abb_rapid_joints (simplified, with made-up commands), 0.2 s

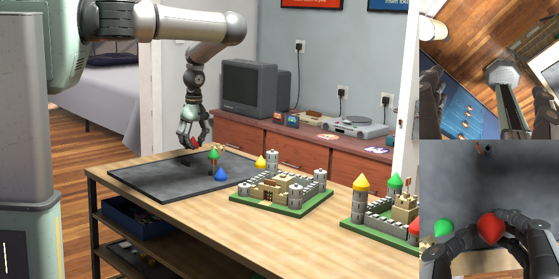R joints 84 60 -106 96 -69 -5 -6, 491 -383 93, -1 1 -100, -66 75 1, 35, tips 0 -25 144, 23 17 146, 0 28 147, -23 16 145. L joints 143 38 -130 108 -76 37 -120, 499 253 424, 0 0 -100, 0 -100 0, 126, tips 0 76 145, 23 -74 147, 0 -74 147, -23 -74 147. Torso joints 854. Base. Camera -1348 -641 613, 96 10 -26, 11 -99 1
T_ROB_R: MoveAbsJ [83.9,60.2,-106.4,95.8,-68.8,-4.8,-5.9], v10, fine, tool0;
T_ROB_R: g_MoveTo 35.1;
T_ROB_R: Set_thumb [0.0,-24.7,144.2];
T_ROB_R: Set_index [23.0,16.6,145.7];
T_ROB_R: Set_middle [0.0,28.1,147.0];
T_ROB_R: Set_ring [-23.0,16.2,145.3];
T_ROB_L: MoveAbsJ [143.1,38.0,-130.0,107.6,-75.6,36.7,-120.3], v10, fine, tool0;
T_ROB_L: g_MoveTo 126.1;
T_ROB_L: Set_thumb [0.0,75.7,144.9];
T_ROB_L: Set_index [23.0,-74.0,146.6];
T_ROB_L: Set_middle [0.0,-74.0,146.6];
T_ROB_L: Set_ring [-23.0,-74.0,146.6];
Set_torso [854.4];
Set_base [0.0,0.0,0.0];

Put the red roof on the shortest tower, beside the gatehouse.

T_ROB_R: MoveAbsJ [83.4,68.8,-106.0,102.4,-68.9,-6.5,-4.4], v300, fine, tool0;
T_ROB_R: g_MoveTo 20.6;
T_ROB_R: Set_thumb [0.0,-0.8,135.2];
T_ROB_R: Set_index [23.0,6.8,141.9];
T_ROB_R: Set_middle [0.0,8.0,141.8];
T_ROB_R: Set_ring [-23.0,6.7,141.6];
T_ROB_L: MoveAbsJ [143.0,38.0,-130.1,107.5,-75.5,36.6,-120.3], v10, fine, tool0;
Set_base [0.1,0.1,0.0];
